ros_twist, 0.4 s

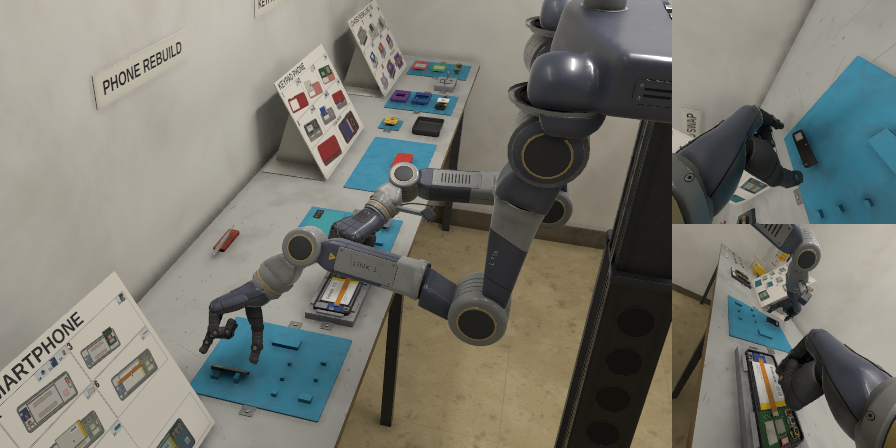R 421 -7 65, 21 39 -90, 42 79 44, 0, tips 21 44 80, 18 48 125, 6 44 75, -10 40 66, -22 38 60. L 548 279 55, 0 42 -91, -100 -4 -2, 52, tips 15 -2 124, 16 -95 127, 6 -44 70, -10 -41 63, -21 -39 57. Base. Camera 120 1131 849, 24 -84 -49, -96 -28 2

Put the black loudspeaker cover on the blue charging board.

right_twist: {linear: {x: 0.000, y: 0.000, z: 0.000}, angular: {x: 0.00, y: 0.00, z: 0.00}}
right_gripper: {position: 0.000}
right_thumb: {thumb_x: 0.000, thumb_y: 0.000, thumb_z: 0.000}
right_index: {index_x: 0.000, index_y: 0.000, index_z: 0.000}
right_middle: {middle_x: 0.000, middle_y: 0.000, middle_z: 0.000}
right_ring: {ring_x: 0.000, ring_y: 0.000, ring_z: 0.000}
right_little: {little_x: 0.000, little_y: 0.000, little_z: 0.000}
left_twist: {linear: {x: -0.001, y: -0.003, z: -0.052}, angular: {x: 0.00, y: 0.00, z: 0.00}}
left_gripper: {position: 0.053}
left_thumb: {thumb_x: 0.000, thumb_y: 0.000, thumb_z: 0.000}
left_index: {index_x: 0.000, index_y: 0.000, index_z: 0.000}
left_middle: {middle_x: 0.000, middle_y: 0.000, middle_z: 0.000}
left_ring: {ring_x: 0.000, ring_y: 0.000, ring_z: 0.000}
left_little: {little_x: 0.000, little_y: 0.000, little_z: 0.000}
cmd_vel: {linear: {x: 0.000, y: 0.000}, angular: {z: 0.000}}
